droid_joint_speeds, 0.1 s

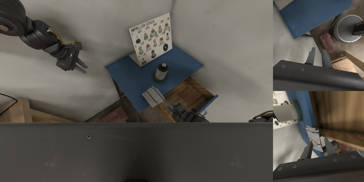R joints 32 62 -117 134 52 -27 -63, 329 -217 831, 68 50 -54, -44 -31 -84, 40. L joints 117 54 -111 127 -67 9 -110, 459 287 1053, 14 -21 -97, -99 6 -16, 22. Torso joints 765. Base. Head 0 62. Camera 115 0 1441, 47 0 -88, 0 -100 0

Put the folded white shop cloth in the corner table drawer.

[-0.27, -0.30, 0.11, -0.12, 0.30, 0.07, -0.32, 0.64, 0.00, -0.01, 0.00, 0.00, 0.00, 0.00, 0.01, 0.80, 0.000, 0.000, 0.000, 0.00, 0.00, 0.00]
